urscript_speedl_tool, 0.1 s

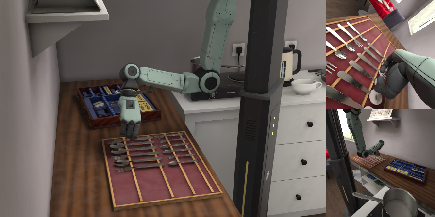R -133 741 1451, -18 98 3, 20 7 -98, 5, tips 22 39 128, 24 74 131, 8 52 89, -13 49 79. Base. Camera 813, 0 39 92, 100 0 0

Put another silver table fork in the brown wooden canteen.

speedl(in_tool([0.010, 0.226, -0.004, 0.00, 0.00, 0.00]), a=5)
rq_move(243)
set_thumb([0.000, 0.000, 0.000])
set_index([0.000, 0.000, 0.000])
set_middle([0.000, 0.000, 0.000])
set_ring([0.000, 0.000, 0.000])
set_base([0.000, 0.000, 0.00])
